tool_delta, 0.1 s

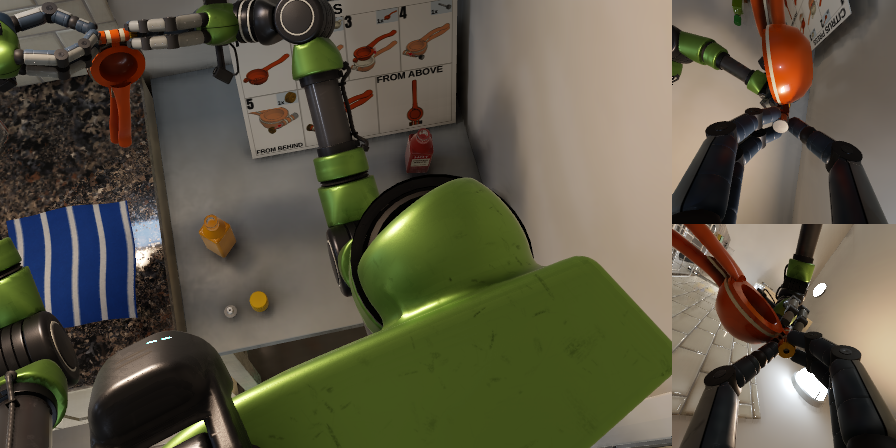R -274 864 581, -90 -29 -33, 43 -70 -57, 8, tips 0 -13 145, 12 12 146, -12 13 146. L -333 840 561, 92 26 30, -31 1 95, 5, tips 0 12 145, 12 -12 146, -12 -9 146. Base. Camera 1347, 0 94 33, 100 0 0

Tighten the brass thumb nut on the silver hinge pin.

R500500499500501504492t500510496i500493497m500491497 L499500500499500503495t500482492i500516493m500515493 B500500500
